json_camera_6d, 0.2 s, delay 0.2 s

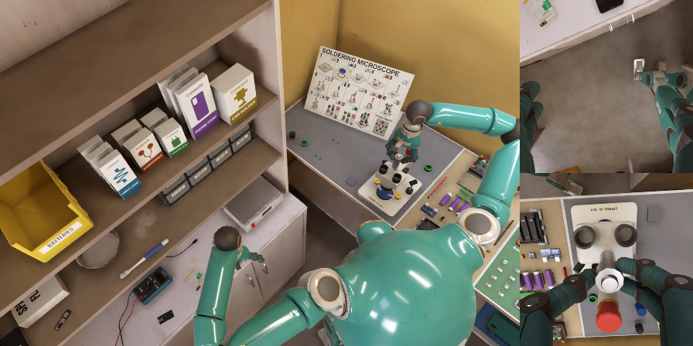R 489 -54 1296, 7 55 83, -69 -58 44, 18, tips 0 -17 145, 12 18 146, -12 19 146. L -65 304 1181, 9 54 83, 94 -33 11, 126, tips 0 75 145, 12 -74 147, -12 -74 147. Base. Camera 1350, -9 -54 -84
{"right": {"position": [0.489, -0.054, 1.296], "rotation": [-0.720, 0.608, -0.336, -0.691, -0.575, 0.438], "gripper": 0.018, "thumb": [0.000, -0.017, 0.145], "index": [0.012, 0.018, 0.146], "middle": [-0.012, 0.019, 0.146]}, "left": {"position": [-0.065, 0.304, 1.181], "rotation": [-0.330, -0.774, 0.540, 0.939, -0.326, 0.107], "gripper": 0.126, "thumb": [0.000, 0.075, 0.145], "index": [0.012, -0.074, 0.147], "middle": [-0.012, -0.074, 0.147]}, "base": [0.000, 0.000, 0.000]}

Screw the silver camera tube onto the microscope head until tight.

{"right": {"position": [0.496, -0.054, 1.299], "rotation": [-0.719, 0.610, -0.333, -0.693, -0.586, 0.421], "gripper": 0.003, "thumb": [0.000, 0.002, 0.136], "index": [0.012, 0.002, 0.140], "middle": [-0.012, 0.003, 0.140]}, "left": {"position": [-0.065, 0.304, 1.181], "rotation": [-0.330, -0.774, 0.540, 0.939, -0.326, 0.107], "gripper": 0.126, "thumb": [0.000, 0.075, 0.145], "index": [0.012, -0.074, 0.147], "middle": [-0.012, -0.074, 0.147]}, "base": [0.000, 0.000, 0.000]}
